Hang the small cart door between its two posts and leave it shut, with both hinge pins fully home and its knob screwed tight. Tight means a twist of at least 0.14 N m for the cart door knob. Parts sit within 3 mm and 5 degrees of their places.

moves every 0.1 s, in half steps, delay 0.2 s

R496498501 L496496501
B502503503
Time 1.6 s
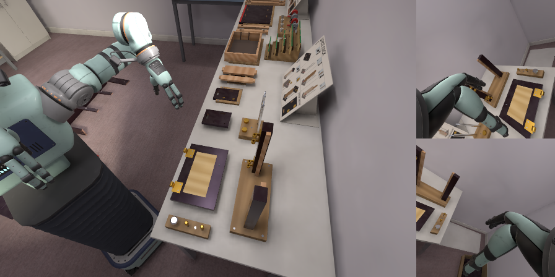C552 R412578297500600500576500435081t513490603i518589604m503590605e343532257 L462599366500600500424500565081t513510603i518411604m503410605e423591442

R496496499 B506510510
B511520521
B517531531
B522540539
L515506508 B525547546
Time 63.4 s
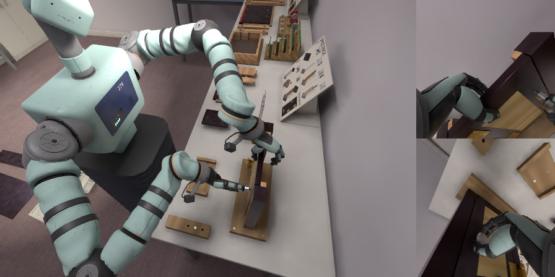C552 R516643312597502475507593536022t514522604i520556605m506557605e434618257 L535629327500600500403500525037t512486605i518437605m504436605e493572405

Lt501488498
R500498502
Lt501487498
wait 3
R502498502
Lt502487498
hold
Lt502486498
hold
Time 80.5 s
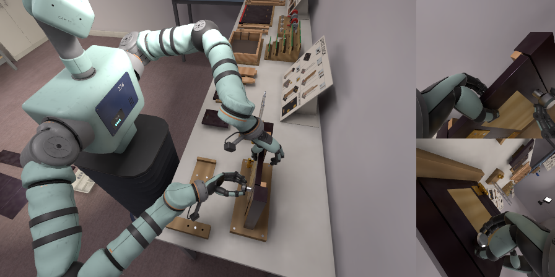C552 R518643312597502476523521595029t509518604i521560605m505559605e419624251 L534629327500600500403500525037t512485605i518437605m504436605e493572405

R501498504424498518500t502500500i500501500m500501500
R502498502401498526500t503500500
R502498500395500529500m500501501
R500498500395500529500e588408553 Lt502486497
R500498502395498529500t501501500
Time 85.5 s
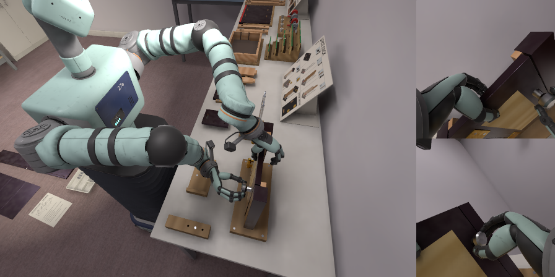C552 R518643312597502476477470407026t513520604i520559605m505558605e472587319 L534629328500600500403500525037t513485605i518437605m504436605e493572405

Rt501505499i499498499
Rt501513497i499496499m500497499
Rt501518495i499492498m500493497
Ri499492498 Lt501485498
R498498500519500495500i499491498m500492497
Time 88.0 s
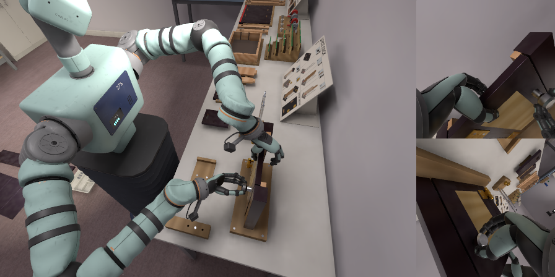C552 R518643312597501475519558579026t511519604i520558605m505557605e429606251 L534629327500600500403500525037t512485604i518437605m504436605e493571405

R498500502393500529500
R498498502393500529500t501498500m500503500
R498498502395500529500t501500500i500501500e584452584
R501498504395500527500t502500500
R501498504393500527500i500501500
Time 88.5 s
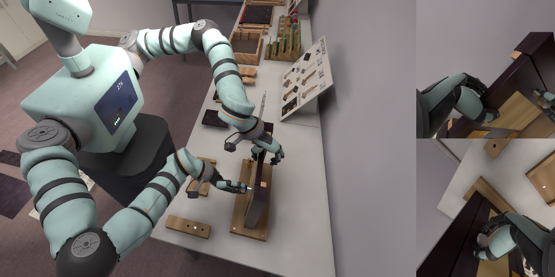C552 R518643312597501476499600503032t511516604i520561605m505561605e452587267 L534629327500600500403500525037t512486604i518437605m504436605e493572405

R501498504395500527500 Lt502485498
R501500504395500527500
R499500504395500525500
R499498504395498525500
R500500502395498527500t500505500i500496500m501495500
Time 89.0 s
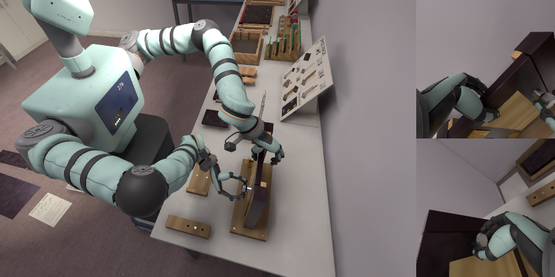C552 R518643312597502476478553418033t513516604i520562605m505562605e468585295 L535628328500600500403500525037t513486605i518437605m504436605e493572405

R500502502395500527500
R501498504437500514500t500505500i500496500m500495500
R501498504521502495500t500499500i500496500m500495500
R498500500582502481500i500496500m499500500
R498500498603502473500t501505499i499498500m500497499
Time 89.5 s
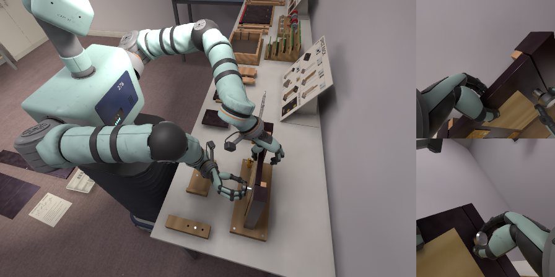C552 R518643312597502476477479405026t513520604i520559605m505558606e471586312 L535628328500600500403500525036t514485605i518437605m504436605e493572405

R500500500605502473500t501513497i499495498m500495497 Lt500486497
R502498500603502475500t502519495i499493498m500492497e461506387
R500498500605502475500
R500498498605502473500i499492498
R500500498603500473500
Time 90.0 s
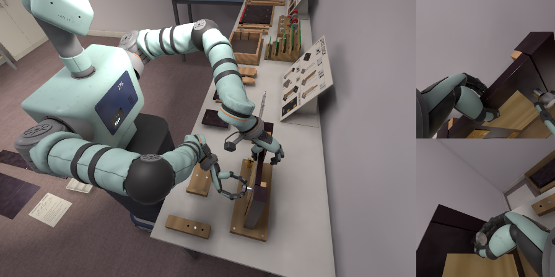C552 R518643312597502475481571432022t511521604i520557605m505555604e463585283 L535628328500600500403500525036t513485605i518437605m504436605e493571405

R500500498605500473500
R500500498605500475500t505517496 Lt500486498
R500502498603500475500
R500502498605502473500 Lt500486498
R500502498605502475500
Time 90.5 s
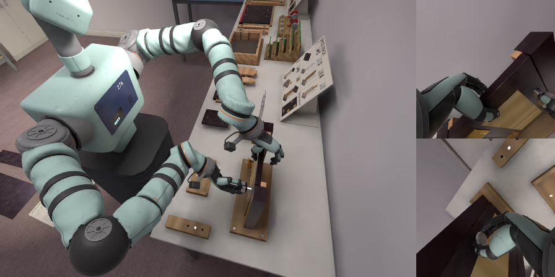C552 R518643312597502475504597524021t511522604i520556605m505554604e443593259 L534629328500600500403500525036t513485605i518437605m504436605e493571405

R500504498603500475500t503509498i499496499m500497499
R500504500605500473500t500501500i500499500m500499500
R500504500586500478500t500499500i500501500m500501500
R500506498541500489500t500499500i500502500m500502500
Rt501498500i500502500m500502500
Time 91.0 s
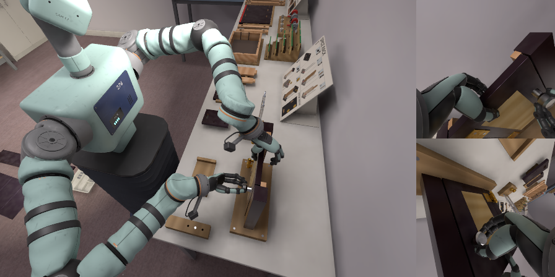C552 R518643312597502475523531592023t510520604i520557605m505555605e420621251 L534629327500600500403500525036t512485605i518437605m504436605e493572405

R500504502502500500500t501497500i500502500m500502500 Lt501487497
R500502502t500496500i500503500m500503500
Ri500502500
Rm500502499
Rm500500499
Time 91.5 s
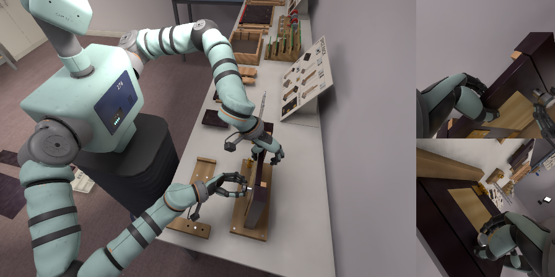C552 R518643312597502476524520595031t511517604i520560605m505560605e418624251 L534629327500600500403500525036t512485604i518437605m504436605e493572405

R501496504 Lt502486498
Rt501500500m500501501
Ri500501500
Rt502501500
hold
R502498502494500501500
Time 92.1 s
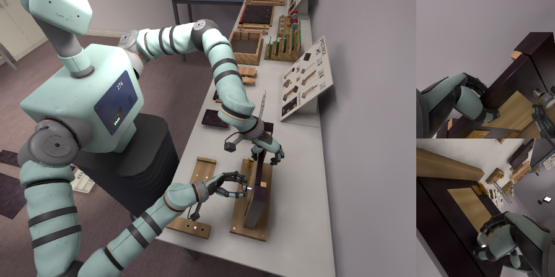C552 R518643312597502476524520595033t511516604i520561605m505562605e418624251 L534629327500600500403500525037t512486604i518437605m504436605e493571405

R503498506461498510500
R501498504420498521500
R500498500399500524500 Lt502486498
R500498500395500527500
R500498502395498529500
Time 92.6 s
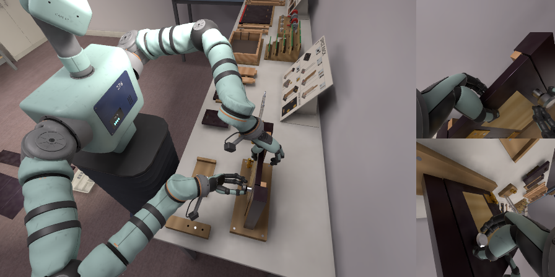C552 R518643312597500476518566573033t513517604i520562605m505562605e432603252 L534629327500600500403500525037t512486605i518437605m504436605e493571405

R500498502395498529500
R500498502395500529500e588446581
R500498502393500527500
R501496504393500527500
R501496504395500527500
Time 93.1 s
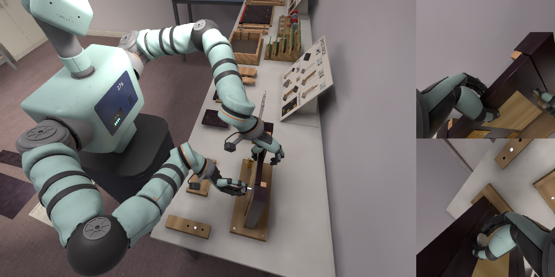C552 R518643311597501476494598482033t513517604i520562605m505562605e454586270 L534629327500600500403500525037t513485605i518437605m504436605e493572405

R501498504397500527500
R501498504397500525500
R499500504395500525500
R499500506395498525500t500502500i500498500m500498500
R501500506397498527500t500505500i500495500m500495500
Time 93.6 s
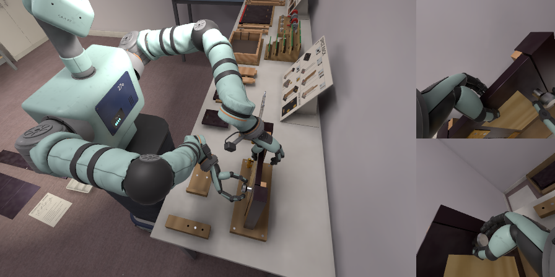C552 R518643311597502476477534409033t513517604i520562605m505562605e469584298 L535628328500600500403500525037t513486605i518437605m504436605e493572405

R501500504406500523500t500505500
R500500502477500506500t500505500i500495500m500495500
R498500502559502486500t500502500i500495500m500495500
R498500498597502476500t500504499i499497499m500497499e485496395
R500500498605502473500t501511497i498495498m500495497
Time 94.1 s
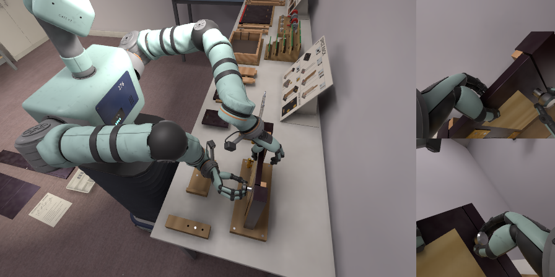C552 R518643312597502476476496403024t512521605i521557606m505557606e471585310 L535628328500600500403500525037t513486605i518437605m504436605e493572405

R500498500605502473500t502519494i498493497m500493496
R500498500605502475500i499493498 Lt501485497
R500498500605502475500t504518495i499492498m500494498
R498500498605502473500
R498500498605500473500
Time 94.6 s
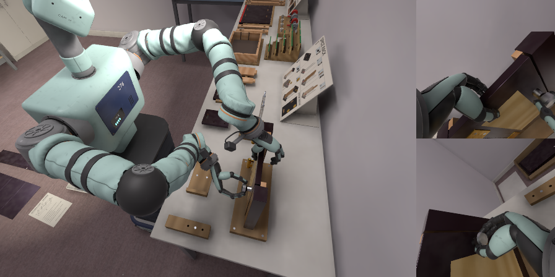C552 R518643312597502475484584447022t511522604i520556605m505556604e462585281 L535628328500600500403500525036t513485605i518437605m504436605e493572405

R500500498605500473500
R500500498605500475500
R500500500605500475500
R500500500605500473500
R500500500605500473500t504514496i499494498m499495498 Lt501486497
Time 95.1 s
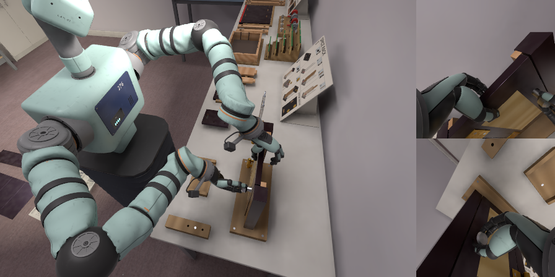C552 R518643312597502475509590543022t511522604i520556605m505556605e441594257 L534628327500600500403500525036t512485605i518437605m504436605e493572405

R500500502605500473500t501505499i500497500m500498500
R500502502594500477500t499499500i500501500m500501500
R498502502523500494500t499499500
R500502502443498513500t500498500i500502500m500502500
R503502504405498524500t500498500i500502500m500502500
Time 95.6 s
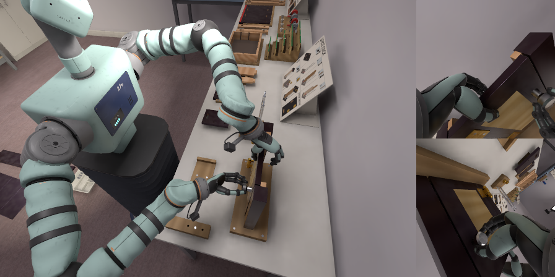C552 R518643312597502475522535591025t511520604i520558605m505557605e423616250 L534629327500600500403500525036t512485604i518437605m504436605e493572405

R500502502395498527500t500497500i500503500m500503500 Lt503486498
R498500502395498527500t500497500i500502500m500503500
R498498502395500529500
R500500502393500529500t501499500i500501500m500502500e588444581
R500500502393500527500
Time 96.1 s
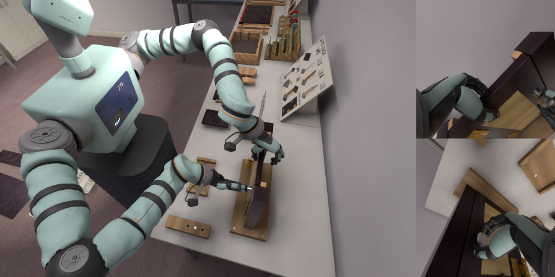C552 R518643312597501476505597523032t511517604i520561605m505561605e445591260 L534628327500600500403500525037t513486605i518437605m504436605e493572405

R500498502395500527500t501500500
R501498504395500527500t501500500i500501500
R499500504395500527500
R499500504395500527500
R501500504395500527500
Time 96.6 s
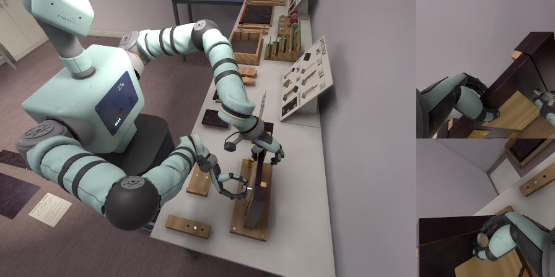C552 R518643312597502476482569430033t512517604i520562605m505562605e464584286 L535628328500600500403500525037t513486605i518437605m504436605e493572405

R501500504395498525500t500502500i500498500m500498500 Lt501485497
R499500504395498525500t500505500i500495500m500496500
R498498502401500524500m500496500
R500498502435500514500t500504500i500495500m500496500
R500498502477500506500t500499500i500495500m500496500
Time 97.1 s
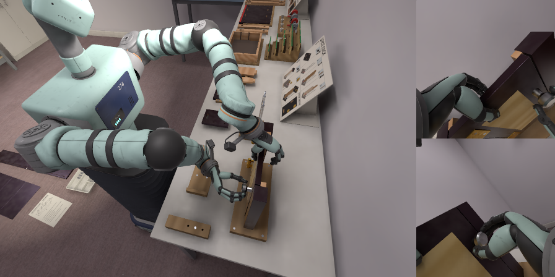C552 R518643312597502476477475406027t513519604i520558605m505559605e472586316 L534628328500600500403500525036t513485605i518437605m504436605e493572405

Rt500501500i499499500m500499500 Lt500486497
Rt501508498i499496499m500497499
R500500502t501517496i499494498m500495498
R500500502504500499500t502524492i499489496m500490496
R500500502508500499500t502525491i498487496m499489495
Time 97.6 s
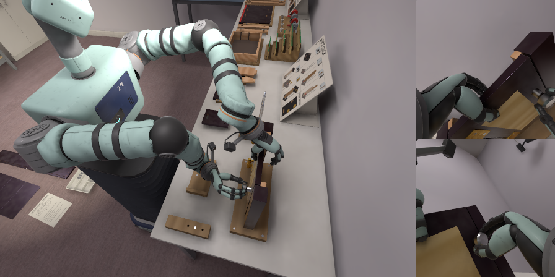C552 R518643312597502476478465409023t513521604i520557605m505557605e472586319 L534629328500600500403500525036t513485604i518437605m504436605e493572405

R498500500508500499500t503525491i498486496m499487495 Lt500485498
R498498500506500499500
R500498500504500499500
R500500500504500497500
R498500500506500497500
